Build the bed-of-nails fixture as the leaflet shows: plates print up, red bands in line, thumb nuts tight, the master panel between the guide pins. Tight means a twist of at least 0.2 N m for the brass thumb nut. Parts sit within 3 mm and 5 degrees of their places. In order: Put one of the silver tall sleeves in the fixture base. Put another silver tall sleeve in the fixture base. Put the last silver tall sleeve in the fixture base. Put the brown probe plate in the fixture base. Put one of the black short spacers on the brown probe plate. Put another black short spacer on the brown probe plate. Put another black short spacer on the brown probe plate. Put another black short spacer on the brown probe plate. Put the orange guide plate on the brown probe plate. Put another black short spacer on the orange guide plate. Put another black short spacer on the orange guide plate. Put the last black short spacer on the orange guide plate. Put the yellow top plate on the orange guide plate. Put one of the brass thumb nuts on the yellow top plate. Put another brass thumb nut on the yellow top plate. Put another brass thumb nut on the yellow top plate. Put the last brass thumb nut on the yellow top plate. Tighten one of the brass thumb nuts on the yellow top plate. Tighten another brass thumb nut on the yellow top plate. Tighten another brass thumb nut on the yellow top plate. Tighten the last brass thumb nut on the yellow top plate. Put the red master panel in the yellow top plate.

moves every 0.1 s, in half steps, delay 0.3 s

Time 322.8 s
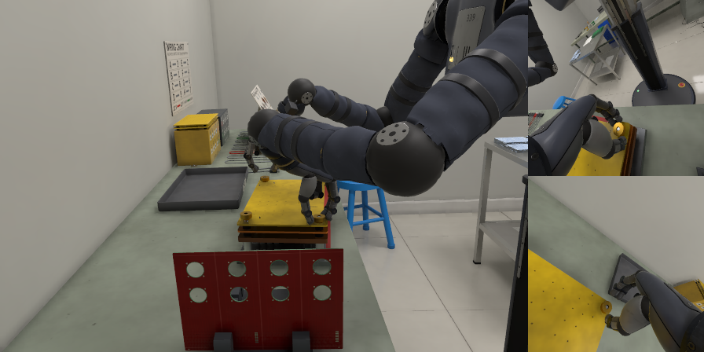C517 R497578531500600500401500514035t514522625i524572625m506572625r490541564l478540557e588558563 L525585456501600499415500447025t515474624i524435625m506435625r490460566l479461560e544536382

Rl501500501 Lt501489497i499507498m500505497r500500499l500500499
R499500498 Lt502477492i498514496m499511495r500500497l500500497
Lt502476491i498515495m499513494l501500497
Lr500500497
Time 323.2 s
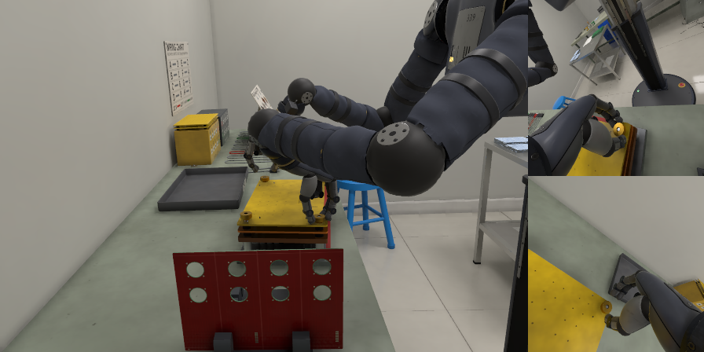C517 R497578531500600500401500514034t515522625i524571625m506572625r490540566l478539559e588558563 L525585456501600500415500447021t515472625i524436626m506437626r490460566l479461560e544536382

Lt503476491i498515495m500513495r500500497l501499497
Lt503475490
Li497515495m500513494r500500497l500500498
L502500499500514500500t503473490m500514494r500500497l500500498
L502500499502538499500t503473489l500500498
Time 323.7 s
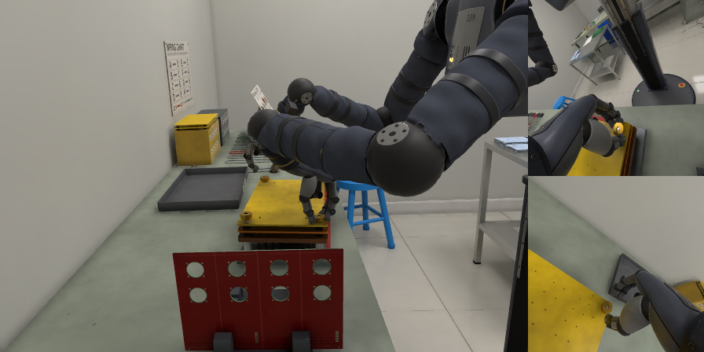C517 R497578531500600500401500514034t515522625i524571625m506572625r490540566l479539560e588558563 L525585456501600499415500447015t515469624i525439625m505439625r490460562l479461556e544536382

L499500498500554500500t503469487i496517494m499515493r500499497l500499498
L501500497500560500500t501468486i496517493l500499498
L500500496500546500500t498469486e475478528
L500500496500522500500i498519493m501512494r499499499l500499499
